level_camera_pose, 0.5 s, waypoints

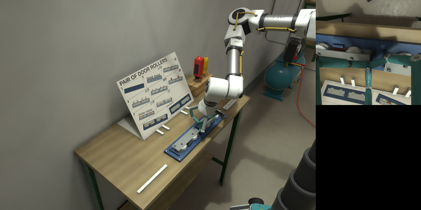R 193 778 870, -10 95 29, -92 2 -38, 3, tips 0 -8 167, 6 3 167, -7 4 167. Base. Camera 801, -1 60 80, 100 1 0
R548695468490595529408502462003t500500500i500500500m500500500 B500500500

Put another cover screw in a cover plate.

R548694467493599511400494493000t500502500i499499500
